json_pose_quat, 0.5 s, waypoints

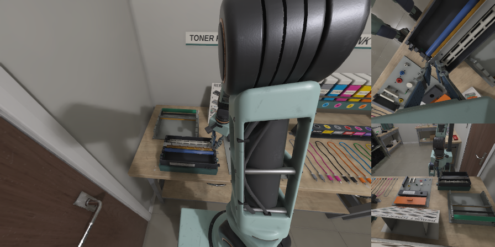R 409 13 1015, 0 0 -100, 56 83 0, 16. Base. Camera 1 142 1561, 71 6 -70, 8 -100 0
{"arm": {"position": [0.409, 0.013, 1.015], "rotation": [0.002, 0.290, 0.957, -0.001], "gripper": 0.016}, "base": [0.000, 0.000, 0.000]}

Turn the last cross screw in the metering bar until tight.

{"arm": {"position": [0.408, 0.013, 1.024], "rotation": [-0.001, -0.297, 0.955, -0.002]}}
